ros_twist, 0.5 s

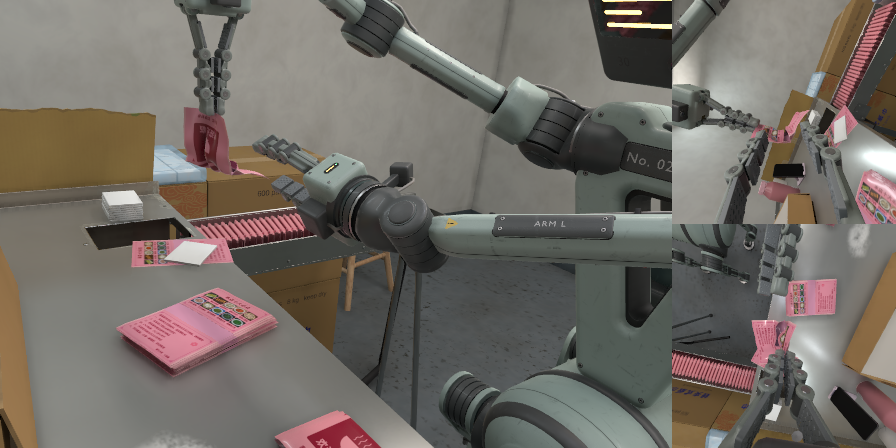R 613 -370 1019, 0 0 -100, 100 3 0, 2. L 568 -269 953, 5 -100 1, -50 -4 -87, 50. Camera 891 308 1121, -56 -76 -34, -82 56 9

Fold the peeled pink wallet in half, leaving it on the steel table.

right_twist: {linear: {x: 0.000, y: -0.001, z: 0.000}, angular: {x: 0.00, y: 0.00, z: 0.00}}
right_gripper: {position: 0.000}
left_twist: {linear: {x: 0.000, y: 0.000, z: 0.000}, angular: {x: 0.00, y: 0.00, z: 0.00}}
left_gripper: {position: 0.050}
